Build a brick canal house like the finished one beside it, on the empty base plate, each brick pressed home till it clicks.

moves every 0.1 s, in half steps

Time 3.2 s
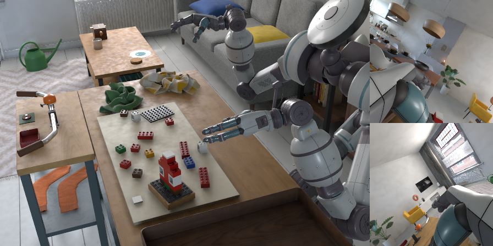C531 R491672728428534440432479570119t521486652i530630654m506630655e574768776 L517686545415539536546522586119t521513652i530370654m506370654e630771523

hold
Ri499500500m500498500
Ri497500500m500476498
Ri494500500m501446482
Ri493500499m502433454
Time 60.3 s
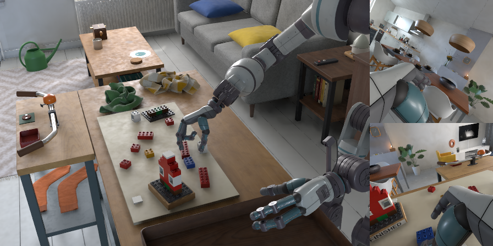C531 R496738594489575435402501518035t521520653i521596654m509555593e594694722 L539686452410539518528522593119t521514652i530370654m506370654e696722493

R535502397502470499500e429498470
R532498400499474498500
R531504408500482497500
R526504420
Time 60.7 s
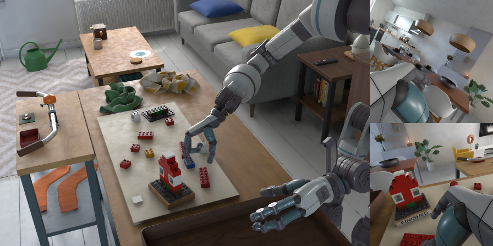C531 R502739576499576435400502503035t521520653i521596654m509555593e582697714 L539686452410539518528522593119t521514652i530370654m506370654e696722493

R522508436
R516518459
R508518478
R502514493
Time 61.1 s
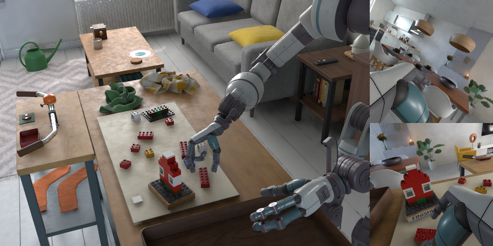C531 R506742566500576435400502502035t521520653i521596654m509555593e583705706 L539686452410539518528522593119t521514652i530370654m506370654e696722493

hold
hold
hold
hold
R501514502t500506500i500497500e500496503
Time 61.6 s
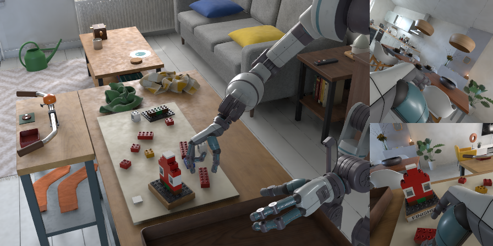C531 R505742566500576435400502502035t521520653i521596654m509555593e583705706 L539686452410539518528522593119t521514652i530370654m506370654e696722493

R503528503t500508500i500495500e507500502
R504534502500498500500e512506498
R503532500t500505500i500496500e513510497
R502522499t500504500i500496500e509508498
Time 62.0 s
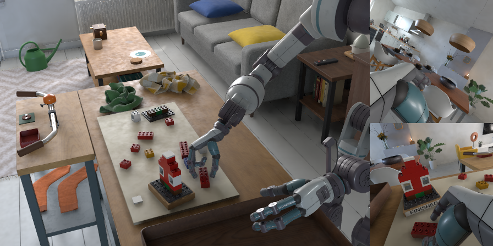C531 R506748567501576435400502501025t521528653i522591654m509555593e584706705 L539686452410539518528522593119t521514652i530370654m506370654e696722493

R500512500t500504500i500496500e506504498
Rt500504500i500496500e503502500
Rt500504500i500496500
Rt500504500i500496500
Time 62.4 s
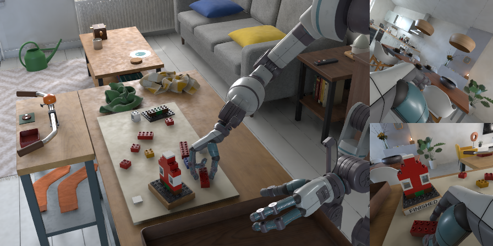C531 R506749567501576435400502501018t521532653i522586655m509555593e585706705 L539686452410539518528522593119t521514652i530370654m506370654e696722493

Rt500504500i500496500
Rt500504500i500496500
Rt500500499i500499500
Rt500504499i500496499m500499499
